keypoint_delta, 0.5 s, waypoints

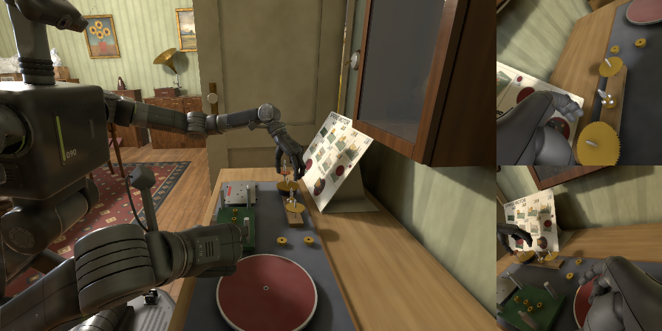R -65 285 386, -10 57 82, 99 0 12, 47, tips 15 4 124, 16 89 125, 6 44 74, -10 40 66, -22 39 60. L 128 330 797, 1 100 -2, -63 2 78, 72, tips 15 -3 124, 24 -90 125, 6 -90 125, -10 -40 66, -21 -39 60. Base. Camera 431, -1 35 94, 100 3 0

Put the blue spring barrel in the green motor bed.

R500500500504500501496500500t500500500i500500500m500499501r500500501l500500500 L500521500485499518515499482t500513499i500487500m500485500r500500500l500500500 B500500500
